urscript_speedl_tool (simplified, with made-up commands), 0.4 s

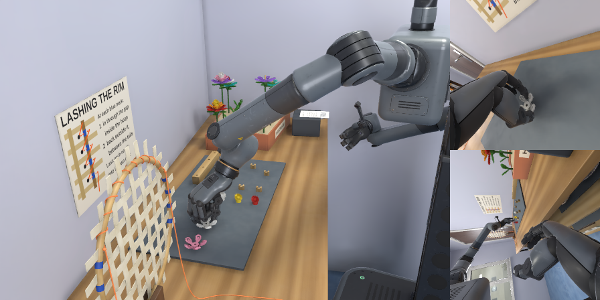R 440 550 1335, -9 -44 -89, -83 53 -18, 50, tips 17 13 124, 27 79 125, 6 80 125, -16 80 121. L -78 596 887, 1 100 0, 86 -1 50, 14, tips 16 -24 123, 25 -66 125, 6 -44 68, -13 -41 60. Base. Camera 1491, -2 41 91, 100 5 0

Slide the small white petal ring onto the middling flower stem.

right: speedl(in_tool([0.000, 0.000, 0.000, 0.00, 0.00, 0.00]), a=5)
right: rq_move(121)
right: set_thumb([0.000, 0.000, 0.000])
right: set_index([0.000, 0.000, 0.000])
right: set_middle([0.000, 0.000, 0.000])
right: set_ring([0.000, 0.000, 0.000])
left: speedl(in_tool([0.054, -0.007, -0.128, 0.00, 0.00, 0.06]), a=5)
left: rq_move(255)
left: set_thumb([0.000, 0.000, 0.000])
left: set_index([0.000, 0.000, 0.000])
left: set_middle([0.000, 0.000, 0.000])
left: set_ring([0.000, 0.000, 0.000])
set_base([0.000, 0.000, 0.000])
